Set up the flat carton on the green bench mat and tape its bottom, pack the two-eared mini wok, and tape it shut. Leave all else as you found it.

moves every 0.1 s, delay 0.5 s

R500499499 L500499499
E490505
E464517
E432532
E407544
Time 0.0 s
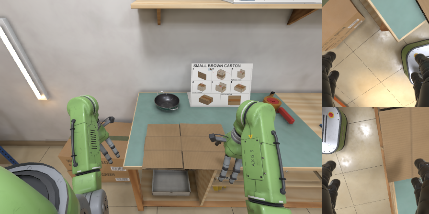C538 R562634337494599509517492598126t518426647i518574647m482574647r482426647e556602261 L438645360502600508575504434126t518574647i518426647m482426647r482574647e454614286 E524539

E402547
L501499499 E419538
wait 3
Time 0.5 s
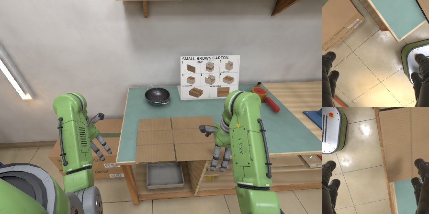C541 R550633344493599508506492600126t518426647i518574647m482574647r482426647e552600268 L424644353501600508582504442126t518574647i518426647m482426647r482574647e449613282 E518542

hold
hold
hold
hold
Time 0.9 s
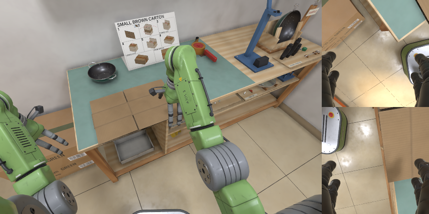C551 R507630356490599505471492595126t518426647i518574647m482574647r482426647e537597285 L387641320498600508597504475126t518574647i518426647m482426647r482574647e434610262 E498551

B501500503
B507498513
R501500499 B515496529
B524495545
B531494558
B536493567
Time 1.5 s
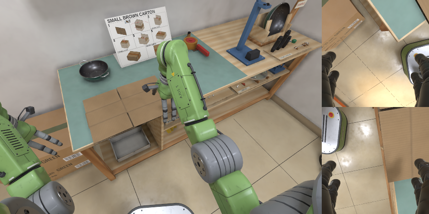C552 R504630356490599505468492594126t518426647i518574647m482574647r482426647e535597287 L384641317498600508597504477126t518574647i518426647m482426647r482574647e434610261 E496552

B537493572
B536493571
B533494564
B528495554
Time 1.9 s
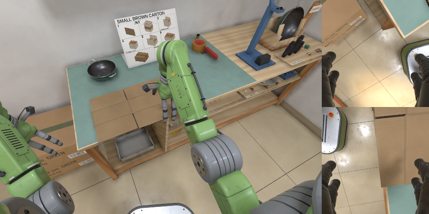C551 R504630357490599505468492594126t518426647i518574647m482574647r482426647e535598288 L384641318498600509597504477126t518574647i518426647m482426647r482574647e433610262 E496552

B521496540
B511497522
hold
hold
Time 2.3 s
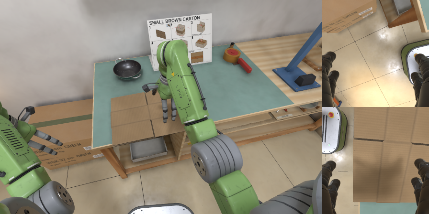C552 R504631356490599504468493594126t518426647i518574647m482574647r482426647e535597286 L384641317498600508597504477126t518574647i518426647m482426647r482574647e433610260 E496552

hold
hold
hold
hold
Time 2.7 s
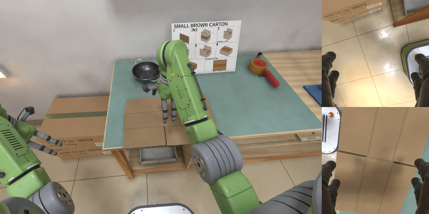C552 R504631356490599504468493594126t518426647i518574647m482574647r482426647e535597285 L384641317498600508597503477126t518574647i518426647m482426647r482574647e434610259 E496552

hold
hold
R520495513506493492500e500499504 L487496495496510508500t500497500i500503500m500503500r500497500e497500505
R539492529512486483500 L472493492491520516500t500492500i500509500m500509500r500491500
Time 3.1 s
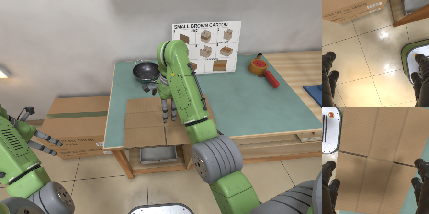C552 R504630356490599505468492594126t518426647i518574647m482574647r482426647e535597287 L384641318498600509597504477126t518574647i518426647m482426647r482574647e433610261 E496552

R548491536514482479500 L465492492488525520500t500488500i500512500m500512500r500488500
R549490536514482478500 L465491492487526520500t500489500i500511500m500511500r500489500
R549486535514482476500 L465488492486526520500t500492500i500511500m500511500r500489500
R548482534514482475500 L466486494486526520500t500494500i500511500m500511500r500489500
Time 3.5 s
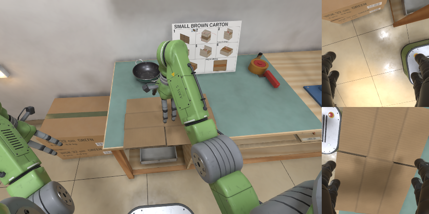C552 R504630356490599505468492594126t518426647i518574647m482574647r482426647e535597286 L384641317498600508597504477126t518574647i518426647m482426647r482574647e434610260 E496552

R546478533512482474500 L466483497484526521500t500495500i500511500m500511500r500489500
R545475532511482472500 L467481500483526521500t500495500i500511500m500511500r500489500
R543472531509483470500 L468477503482526520500t500493500i500511500m500511500r500489500
R542469530508483469500 L469475505480526520500t500492500i500511500m500511500r500489500
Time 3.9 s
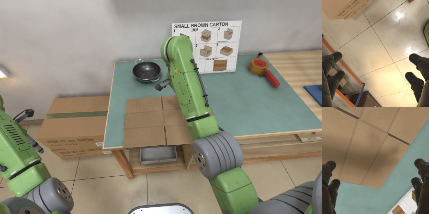C552 R522627370513597522445489583126t518426647i518574647m482574647r482426647e536597289 L371638314475597498582520447108t518562647i518438647m482438647r482562647e433609263 E496552

R540464529506483467500 L470472509478526521500t500491500i500512500m500512500r500488500
R537461527505483465500 L472469512477526522500t500491500i500512500m500512500r500488500
R533457525504484463500 L475466516476525523500t500491500i500511500m500511500r500489500
R530455524503485462500 L478464519474525523500t500491500i500505500m500505500r500495500
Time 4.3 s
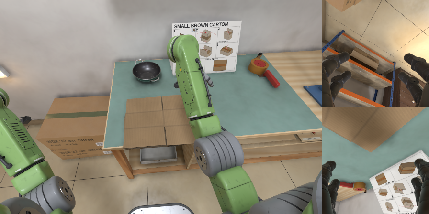C552 R541618385537582543424500565126t518426647i518574647m482574647r482426647e537599290 L355631313448585493550523417088t518555647i518451647m482451647r482549647e433611264 E496552

R525454522501486461500 L482463522473524524500t500489500i500504500m500504500r500496500
R520454520500487460500 L486462525473524524500t500496500
R514454518499488459500 L491463529472522524500t500491498i500517496m500517496r500483496
R509455516499489458500 L495463532471521525500t500497500i500501500m500501500r500499500
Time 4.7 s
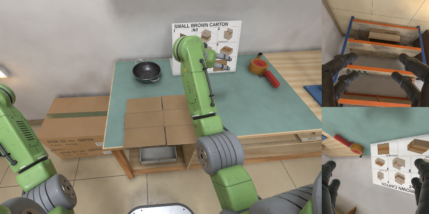C552 R558604397556557560418533546126t518426647i518574647m482574647r482426647e539600291 L342620317424565494512504401064t518545647i518464647m482464647r482536647e432612266 E496552

R504458515498491458500 L500464534471520526500t500495499i500505499m500505499r500495499
R500462513497492457500 L505465536472519527500t500499500i500493501m500493501r500507501
R495464512497493458500 L510467537472518527500
R492468511496494458500 L514469538472517527500
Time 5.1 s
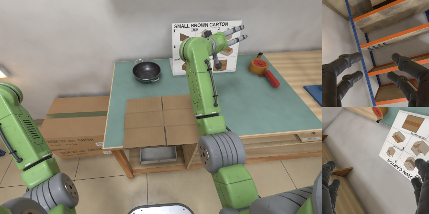C552 R569585407565523573439573531126t518426647i518574647m482574647r482426647e541602292 L333605326407536504483466408047t518533647i518471647m482471647r482529647e433614267 E496552

R487471510496495457500 L519471539472516528500t500500501
R485477509496496457500 L523474540473515529500
R481483508496496457500 L527478541474514530500
R479487508496497457500 L531481541475514531500
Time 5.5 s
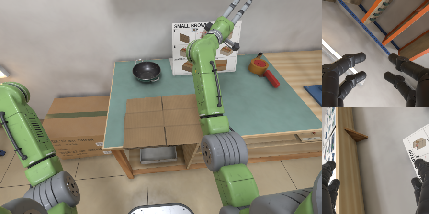C552 R571566414558490581487597522126t518426647i518574647m482574647r482426647e543603293 L332589341403507522480426436036t518528646i518476646m482476646r482524646e433614268 E496552

R477492507496497457500 L535485540476514532500
R477497506496497457500 L538488538477513533500
R477504506496497457500 L542493536478513533500
R477510506497498457500 L545496535479513534500
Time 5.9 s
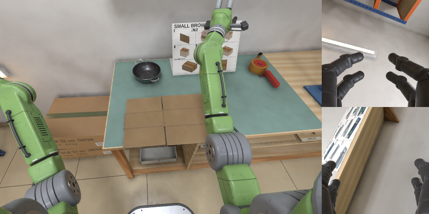C552 R565554419539466585543589516126t518426647i518574647m482574647r482426647e546603293 L340577358412484544504404473040t518529647i518472646m482472646r482528646e434614269 E496552

R477515505497497457500 L548501534480513535500
R479520503497497457500 L549505532481513535500
R481525502497496457500 L550509528483513536500
R483530501497495457500 L552513525485513536500
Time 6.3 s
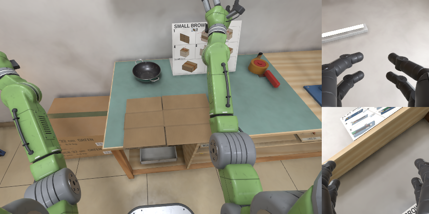C552 R555550422512456589586550513126t518426647i518574647m482574647r482426647e549603293 L354570375432468566544410502040t518528647i518472646m482472646r482528646e434613270 E496552

R486535499497494458500 L553518522486514536500
R489540498497494458500 L553521519487515537500
R492543496497493458500 L553525514489516537500
R497545494497492459500 L552527510491517537500
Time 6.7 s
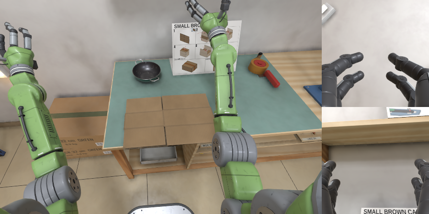C552 R545556425484462591599493515126t518426647i518574647m482574647r482426647e552606295 L373570390462464585582444513040t518528647i518472646m482472646r482528646e434611271 E496552

R502548492496490460500 L551531505492517537500
R505549490496489461500 L550533501494518536500
R510551487495488462500 L548536497495520535500
R514551484495487463500 L545537494496521535500
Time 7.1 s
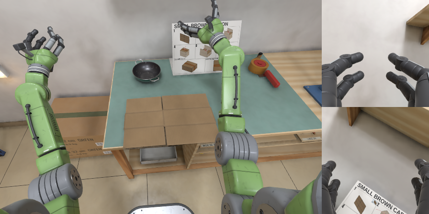C552 R538571425461483590576439522126t518426647i518574647m482574647r482426647e555609297 L395577400496471596600493502040t518528647i518472646m482472646r482528646e433614273 E496552

R519550481494486464500 L541538489498522534500
R522549479493485465500 L538539485499522532500
R526547477492484466500 L534540482500523531500e499496509
R528545475491483468500 L531539479500524530500
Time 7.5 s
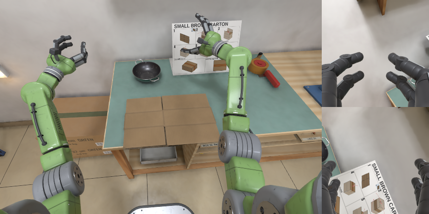C552 R538592423448514585528409532126t518426647i518574647m482574647r482426647e558610298 L417590403528488595588542479040t518528647i518472646m482472646r482528646e433617276 E496552

R532542472490483470500 L526538476501525528500
R535540470489482472500 L523539474501526526500
R536534469489482474500 L518537473502527524500
R538532467488482475500 L515536471502527523500
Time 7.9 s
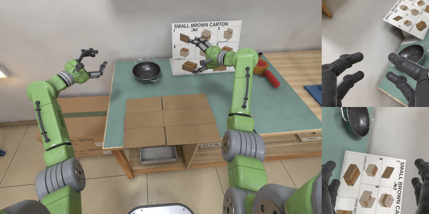C552 R545614415449547572473412538126t518426647i518574647m482574647r482426647e561610298 L435607399555511583550575457040t518528647i518472646m482472646r482528646e433618278 E496552

R539528465487481476500 L511534469502528522500
R540524464486481477500 L508532468503528521500
R542520463484481479500 L503530467503529519500
R543518461483481480500 L501530466502530518500
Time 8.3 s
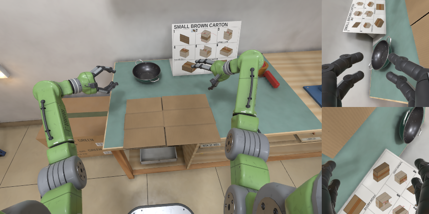C552 R558634403460575553430438536126t518426647i518574647m482574647r482426647e563609299 L446624389570534562501587451040t518528647i518472646m482472646r482528646e433618281 E496552

R543516461483481481500 L499529466502530518500
R540515463484482482500 L499527467502529516500
R526508476489488488500 L499517478501519510500
R509502490 L499506491
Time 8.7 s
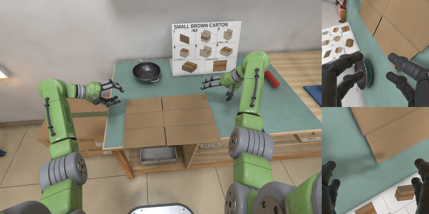C552 R574646389478593530407471521126t518426647i518574647m482574647r482426647e566608299 L451639377575555536457583463040t518528647i518472646m482472646r482528646e433617283 E496552

R500499498
hold
hold
hold
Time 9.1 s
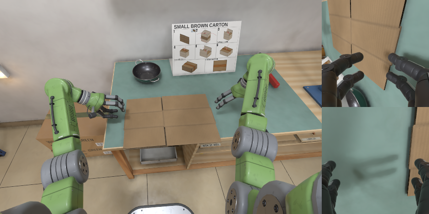C552 R593654372499600504400499497126t518426647i518574647m482574647r482426647e568608299 L451651362569572509429570490040t518528647i518472646m482472646r482528646e434616284 E496552

L500499498
R499498499 L500499497
hold
hold
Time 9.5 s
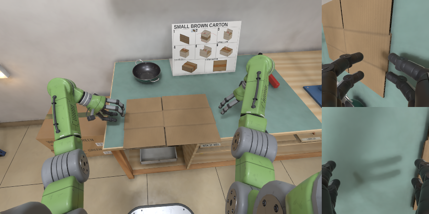C552 R595655370503600500400503493126t518426647i518574647m482574647r482426647e568608299 L451653360567574505426567495040t518528647i518472646m482472646r482528646e435616285 E496552

hold
R498508499 L501508499
R495516499 L502517499
R494520499 L502522499500500501500
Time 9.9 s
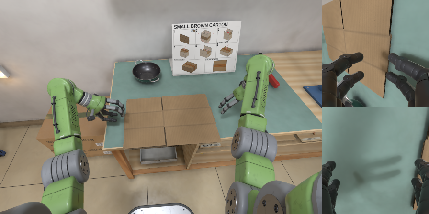C552 R595654370503600500400503493126t518426647i518574647m482574647r482426647e567608299 L451653360567574505426567495040t518528647i518472646m482472646r482528646e435616285 E496552

R494519499 L502521500
R494519499 L503521499
R494518498 L502520499
R496511499501499500500 L501513499
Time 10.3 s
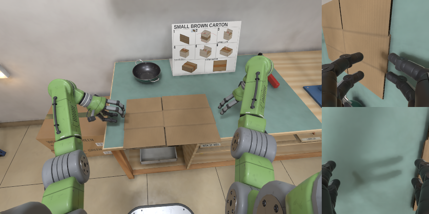C552 R595657370503600500400503493126t518426647i518574647m482574647r482426647e567609299 L451655360567574505426567495040t518528647i518472646m482472646r482528646e435616285 E496552

hold
Lt500507502r500506502
Lt500509502r500507502
Lt500510502r500509502
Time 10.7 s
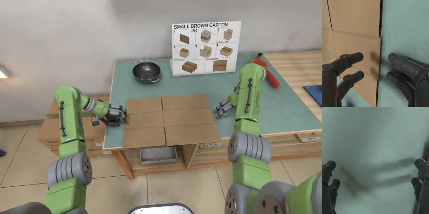C552 R592665370503600500400503493126t518426647i518574647m482574647r482426647e566613298 L452664360566575505426567495037t518525646i518472646m482472646r482527646e435620284 E496552

Lt500512502r500510502
R500493500 L502500498t500513503r500511503
R500481500 L502488497t499514503r500512503
R505474501 L502479498t499513503r500511503
R515477504 L504477500r500504500
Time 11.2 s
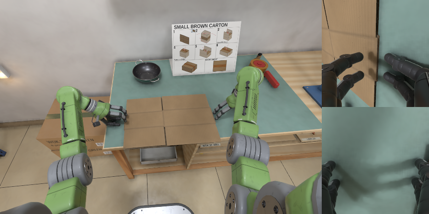C552 R591667371503600501400503492126t518426647i518574647m482574647r482426647e565615298 L452665361565575505425566495034t519522645i518472646m482472646r482523645e435621285 E496552

R517486504 L504482501t500496499r500496499
R510494502 Lt501492498r500494498
Lr500495499
R500499499
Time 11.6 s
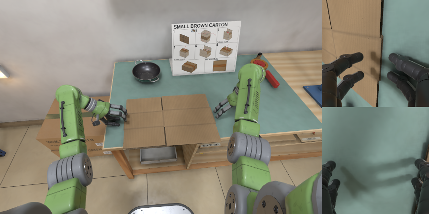C552 R592662370503600501400503492126t518426647i518574647m482574647r482426647e565613297 L452662360566575505425566495045t518533648i518472646m482472646r482532648e436620284 E496552

hold
L500499499
R499501499 L501501499
R498509499 L502509499500499500500
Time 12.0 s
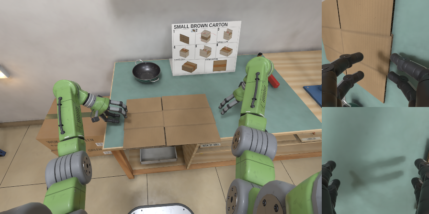C552 R597658372503600501400503492126t518426647i518574647m482574647r482426647e568609300 L453657361566575505425566495043t518531647i518472646m482472646r482530647e436617285 E496552

R496517499 L503518499
R495521498 L505524499
R494520498 L505522499
R496513498500499500500 L503514498
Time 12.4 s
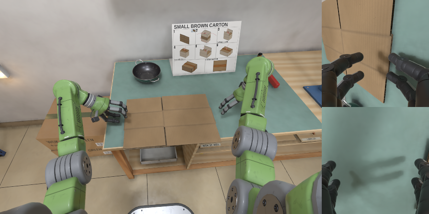C552 R597658372503600501400503493126t518426647i518574647m482574647r482426647e568609300 L454657361566575505426567495041t519529646i518472646m482472646r482528647e436617285 E496552

Lt500503502
L501507497500500499500t500505502r500505501
Lt500507503r500507502
Lt499509503r500508502
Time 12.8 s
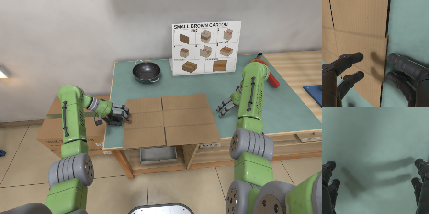C552 R595665372503600501400503492126t518426647i518574647m482574647r482426647e568612299 L455664361566575505426567494039t519527646i518472646m482472646r482527646e437620284 E496552

R499500500 L502506498t499510503r500509502
R495499499 L502503497t499511503r500510502
R491499498 L503500497t499512503r500511502
R488499497 L503499497t500512502
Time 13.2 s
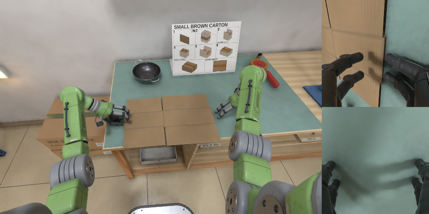C552 R595667372503600500400503492126t518426647i518574647m482574647r482426647e567614299 L455665361566575506425566495034t519522645i518472646m482472646r482523645e437622284 E496552

R488499497500501500500 L502499497t500511502r500509501
R488499497 L502500497t500510501r500507501
R488498498 L502502497t500508501
R489494499 Lt501507501r500504501
R490489498 Lt501498500i500505499m500505499r500495499
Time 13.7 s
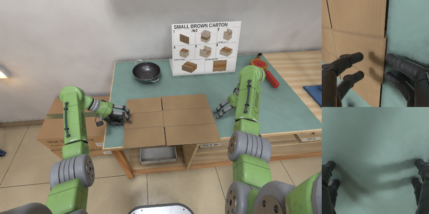C552 R593667371503600500400503492126t518426647i518574647m482574647r482426647e566614298 L455664361566575506425566495037t518525646i518472646m482472646r482526646e437621284 E496552

R491484499 Lt501493499i500508499m500508499r500490498
R491482499i500505498m500505498 L501504498r500490498
R491480499i500508497m500508497 Li500505499m500505499
R491477499i500511496m500511496 Lt500496499
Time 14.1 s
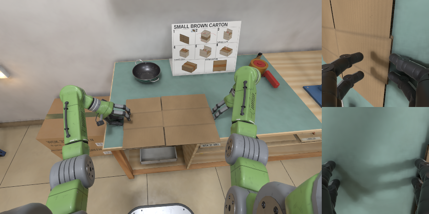C552 R588667370503600500400503492126t518426647i518574647m482574647r482426647e564614297 L456663361566575506426567495043t518530647i518472646m482472646r482532647e437621283 E496552

R490476499i500514495m500514495
R489474499i500516494m500516494
R486469499i500519493m500519493 Lt500498500i500498500m500498500r500496499
R482463499i500521492m500521492 L504500498500500497500t500499500i500496501m500496501r501498500
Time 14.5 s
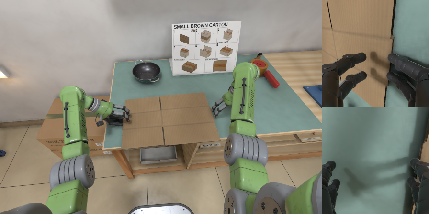C552 R585661370504600500400504493124t518426647i518566649m482566649r482426647e563612296 L456664361566575506425566495033t519527646i518478645m482478645r482528646e437621283 E496552

R477460498i500519492m500519492 L502500498500500493500i500495501m500495501r501499500
R471462498i500518491m500518491 L500499499501500489500t500500501i500496501m500496501r501500500
R464465497499500502500i500516492 L498498499501499486500r500499500
R459469496499500504500m500514492 L495496498501499484500t500497500i500501500m500501500r500495499
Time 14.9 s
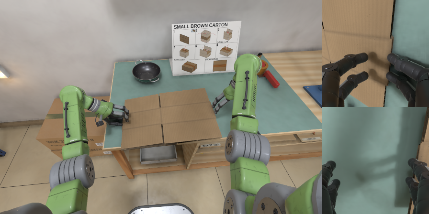C552 R583652370504600500400504493122t518426647i518564650m482564650r482426647e562607297 L456664361566575506425566495031t519527646i518480645m482480645r482528646e437621283 E496552

R454476496499500508500e488479499 L493496498501500487500t500494499i500501501m500502500r500493499e493501502
R451484496498500512500m500510495 L490495498501500490500t500496499i500498501m500499501
R449493496498500516500i500506496m500506497e493495499 L489496498500500494500t500502500i500490503m500491503r500502501
R449501495498500520500i500502498m500502499e495506500 L488497498500500496500i500488503m500488503e491493504
